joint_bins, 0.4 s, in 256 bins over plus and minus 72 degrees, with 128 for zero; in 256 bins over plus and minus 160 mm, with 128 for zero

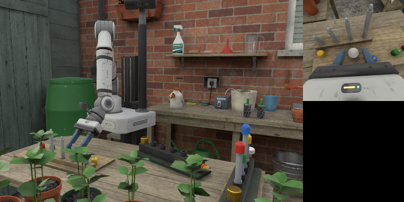R joints -46 38 122 -124 35 -23, 530 338 47, 75 9 -66, 13 -99 2, 54. Torso joints 529. Camera 1053 1165 373, -76 -63 -15, -64 77 1

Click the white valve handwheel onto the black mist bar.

128 132 127 125 129 131 124 128
